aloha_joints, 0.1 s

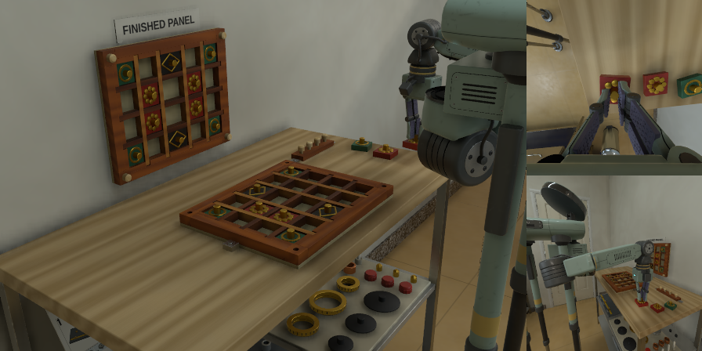R joints 118 101 -73 117 -72 99 -79, 445 -345 91, 0 0 -100, 99 -15 0, 12. Torso joints 619. Base. Camera -95 995 548, 57 -73 -38, -79 -61 -3
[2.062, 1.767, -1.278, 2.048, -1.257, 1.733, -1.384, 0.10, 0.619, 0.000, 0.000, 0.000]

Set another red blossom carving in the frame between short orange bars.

[2.033, 1.786, -1.248, 2.142, -1.212, 1.716, -1.271, 0.00, 0.619, 0.000, 0.000, 0.000]
